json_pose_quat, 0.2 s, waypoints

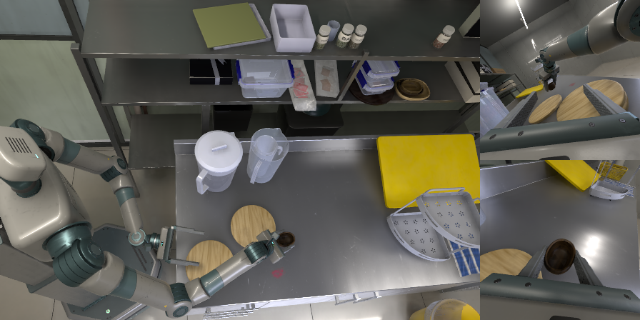R 782 -483 68, 77 -4 -63, -5 -100 1, 64. L 428 -312 106, 74 -68 3, -60 -68 -42, 118. Camera 249 -605 1523, 35 34 -87, 82 -56 11
{"right": {"position": [0.782, -0.483, 0.068], "rotation": [0.015, 0.903, -0.020, 0.428], "gripper": 0.064}, "left": {"position": [0.428, -0.312, 0.106], "rotation": [0.110, 0.579, -0.387, 0.709], "gripper": 0.118}}

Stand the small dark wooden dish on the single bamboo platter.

{"right": {"position": [0.752, -0.424, 0.066], "rotation": [-0.018, 0.903, 0.037, 0.428], "gripper": 0.055}}
